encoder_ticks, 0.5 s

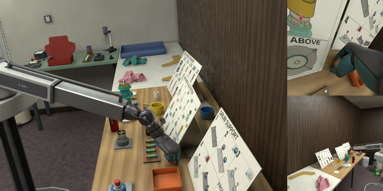R joints -3 74 312 -22 -41 37, 921 15 778, 1 0 -100, 93 -36 1, 2, tips 15 32 121, 16 65 123, 7 35 83, -9 30 76, -17 32 67. Torso joints 696. Base. Camera 1253 -1065 1555, -35 86 -37, 94 33 -10
2014,2889,312,1800,1582,2465,2,15,32,121,16,65,123,7,35,83,-9,30,76,-17,32,67,696,0,0,2048

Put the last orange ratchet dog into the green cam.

2014,2903,307,1806,1569,2457,0,16,38,120,16,58,122,7,32,75,-8,28,68,-16,31,62,696,0,0,2048
